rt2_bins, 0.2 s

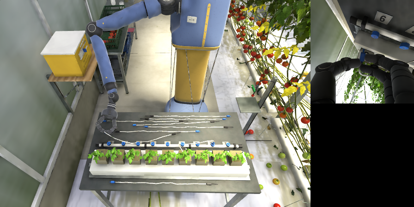R 875 -574 921, 93 -2 -36, -10 94 -32, 2, tips 0 -15 159, 15 14 161, -15 5 160. Base. Camera 1507 -84 2056, -63 -13 -77, -15 99 -4

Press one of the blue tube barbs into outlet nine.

0 136 131 122 148 110 121 255 128 128 128 128 128 128 128 128 128 128 128 128
